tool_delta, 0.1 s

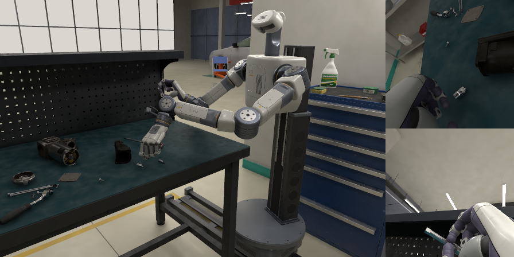R -168 227 1371, -100 7 -6, -8 -97 24, 0, tips 19 38 106, 19 53 108, 7 45 63, -10 43 56, -22 42 51. L -166 457 1061, 1 100 0, 56 -1 83, 11, tips 17 -29 107, 17 -66 108, 6 -44 74, -10 -40 66, -21 -39 60. Base. Camera 1283, 0 30 96, 100 0 0

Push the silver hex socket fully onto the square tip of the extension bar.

R500500501t501514493i503485488m500500500r500500500l500500500 L518477503500500487499t500500500i500500500m500500500r500500499l500500500 B500500500
